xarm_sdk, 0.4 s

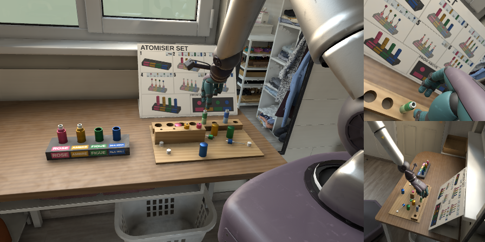R 638 -162 116, 5 -3 -100, 90 -42 6, 30, tips 15 24 124, 24 70 126, 6 69 125, -10 40 66, -21 39 60. Camera -31 339 479, 76 -45 -47, -48 -87 7
arm.set_servo_cartesian([638.3, -161.9, 116.4, 176.6, 0.4, 64.8])
arm.set_gripper_position(269)
arm.move_thumb(14.7, 24.1, 124.5)
arm.move_index(23.5, 69.6, 125.6)
arm.move_middle(6.4, 69.5, 125.4)
arm.move_ring(-9.7, 40.1, 65.6)
arm.move_little(-21.5, 39.1, 59.7)

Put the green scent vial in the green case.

arm.set_servo_cartesian([638.1, -161.1, 82.1, 176.4, -0.2, 64.8])
arm.set_gripper_position(268)
arm.move_thumb(14.7, 24.2, 124.5)
arm.move_index(23.6, 69.5, 125.6)
arm.move_middle(6.4, 69.8, 125.6)
arm.move_ring(-9.8, 40.0, 65.6)
arm.move_little(-21.1, 39.3, 59.1)
